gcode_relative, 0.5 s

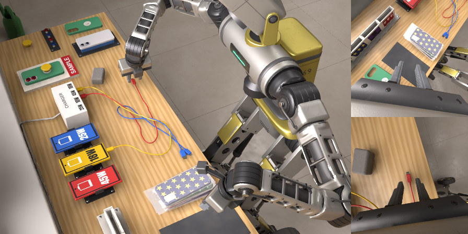R 348 -348 787, 0 -34 -94, -100 1 0, 32. L 364 332 924, 23 -41 -88, -87 -50 0, 32. Base. Camera 676 941 1965, -24 -64 -73, -92 38 -3

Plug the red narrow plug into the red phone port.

T1 G91 G1 X-0.1 Y-3.1 Z-8.1 A0.0 B0.0 C-0.2 S31.7
